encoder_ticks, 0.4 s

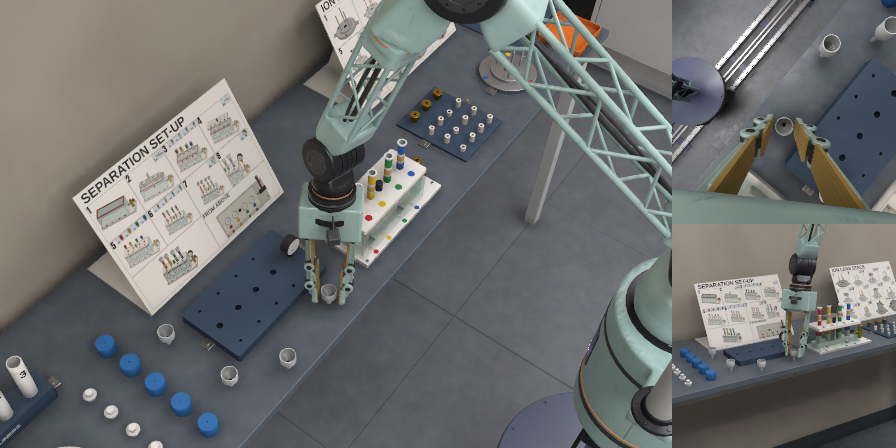R joints -19 43 119 30 24 49, 622 277 41, -11 18 -98, 85 53 0, 41. Torso joints 160. Camera 30 1064 1492, 37 -50 -78, -80 -60 1
1831,2536,3400,2389,2321,2609,41,160

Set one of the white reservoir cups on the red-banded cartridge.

1829,2534,3401,2380,2318,2619,27,160
